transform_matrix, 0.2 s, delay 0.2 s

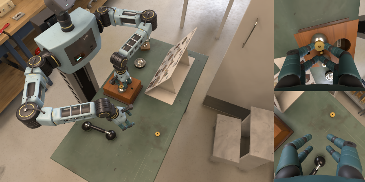R 547 -136 1004, 24 35 -91, 83 -56 0, 36, tips 19 -26 131, 19 26 131, -19 26 131, -19 -27 131. L 365 33 974, 0 0 -100, -100 4 0, 18, tips 19 17 130, 19 -17 131, -19 -6 127, -19 6 127. Base. Camera 877 -399 1953, -36 39 -85, 78 62 -5
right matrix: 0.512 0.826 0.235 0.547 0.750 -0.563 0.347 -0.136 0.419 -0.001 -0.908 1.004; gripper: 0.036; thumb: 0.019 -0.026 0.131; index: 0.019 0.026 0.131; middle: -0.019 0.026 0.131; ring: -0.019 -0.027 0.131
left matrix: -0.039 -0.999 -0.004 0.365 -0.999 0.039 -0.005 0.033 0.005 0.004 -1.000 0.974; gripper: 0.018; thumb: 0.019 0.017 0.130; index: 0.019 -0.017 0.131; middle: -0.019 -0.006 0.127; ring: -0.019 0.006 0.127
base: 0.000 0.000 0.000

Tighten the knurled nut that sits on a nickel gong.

right matrix: 0.512 0.826 0.235 0.546 0.750 -0.563 0.346 -0.136 0.419 -0.001 -0.908 1.004; thumb: 0.019 -0.027 0.131; middle: -0.019 0.027 0.131
left matrix: -0.885 -0.466 -0.003 0.380 -0.465 0.885 -0.003 0.023 0.004 -0.001 -1.000 0.975; gripper: 0.003; thumb: 0.019 0.002 0.124; index: 0.019 0.007 0.120; middle: -0.019 0.006 0.121; ring: -0.019 -0.007 0.120
